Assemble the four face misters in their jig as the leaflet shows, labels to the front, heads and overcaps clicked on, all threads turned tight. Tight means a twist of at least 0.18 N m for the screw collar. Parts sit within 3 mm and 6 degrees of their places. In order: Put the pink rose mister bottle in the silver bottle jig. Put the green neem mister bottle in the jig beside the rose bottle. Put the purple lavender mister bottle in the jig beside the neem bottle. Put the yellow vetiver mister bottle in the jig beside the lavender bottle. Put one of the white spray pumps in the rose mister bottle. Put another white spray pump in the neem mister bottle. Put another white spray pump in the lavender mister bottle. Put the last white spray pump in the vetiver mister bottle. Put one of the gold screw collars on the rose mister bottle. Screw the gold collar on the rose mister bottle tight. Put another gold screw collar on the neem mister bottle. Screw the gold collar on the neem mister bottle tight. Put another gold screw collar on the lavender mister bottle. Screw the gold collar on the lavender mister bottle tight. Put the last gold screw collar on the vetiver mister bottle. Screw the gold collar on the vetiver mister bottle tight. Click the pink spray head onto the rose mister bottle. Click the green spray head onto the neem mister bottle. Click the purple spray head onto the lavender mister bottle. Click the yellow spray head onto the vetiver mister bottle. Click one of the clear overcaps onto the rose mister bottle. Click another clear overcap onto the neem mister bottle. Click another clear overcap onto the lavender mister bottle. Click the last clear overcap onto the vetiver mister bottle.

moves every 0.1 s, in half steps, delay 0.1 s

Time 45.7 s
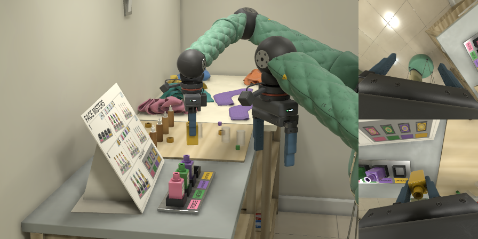C515 R508631690500600501502499600036e560556803 L549605558500600500459500591110e627606476

R497510420500528502500e455494426
R499518445498522502500e466504446
R501520468498514502500
R502512490498508500500
R502504498
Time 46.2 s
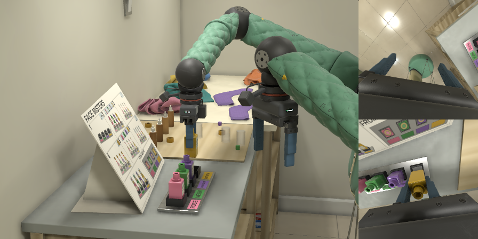C515 R507635677500600500519500598036e553555792 L549604558500600500459500591110e626606476

R502498500500500500500
hold
hold
hold
hold
hold
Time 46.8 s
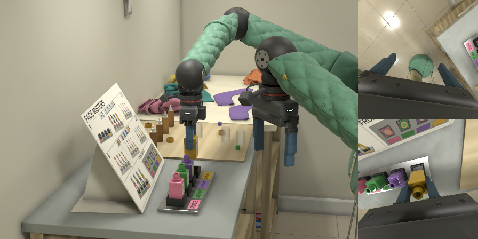C515 R507636677500600500519500598036e553556792 L549604558500600500459500591110e627606476

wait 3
R504508503
R506520503500502500500
R506536503
R504540501
R502540500e485522490
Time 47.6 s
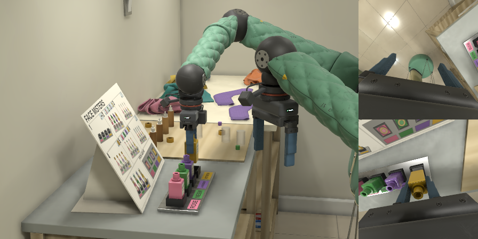C515 R507641677500600500520500598036e551559792 L549604558500600500459500591110e626606476

R502536500e487518490
R504526503
R504518503
R504506503
hold
